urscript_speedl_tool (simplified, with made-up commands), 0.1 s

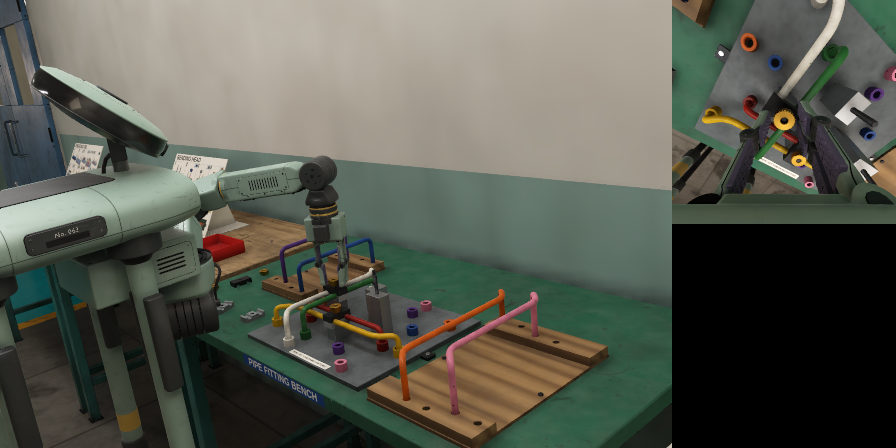R -79 539 1490, 0 100 -1, 96 0 -27, 34. Base. Camera 652, -4 27 96, 99 13 0

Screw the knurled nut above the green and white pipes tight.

speedl(in_tool([0.000, 0.000, 0.000, -0.02, 0.00, -2.08]), a=5)
rq_move(182)
set_base([0.000, 0.000, 0.00])
